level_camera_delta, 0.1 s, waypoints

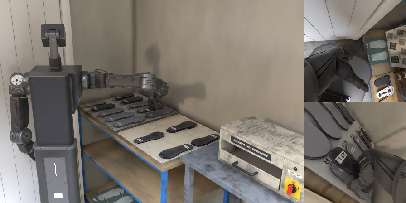R 11 904 2220, 9 99 8, -57 -1 82, 28, tips 13 12 91, 13 67 91, 5 38 52, -9 35 47, -18 35 43. L -542 1334 2049, 88 48 0, 41 -75 -52, 81, tips 13 10 103, 18 -89 104, 3 -90 105, -10 -90 102, -24 -88 86. Base. Camera 1804, 0 36 93, 100 0 0

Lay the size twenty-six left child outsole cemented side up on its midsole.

R457499524500502501486t500510497i502488497m500499501r501499501l500500500 L500500501500500499500t500500500r500500500l500500500 B500500501
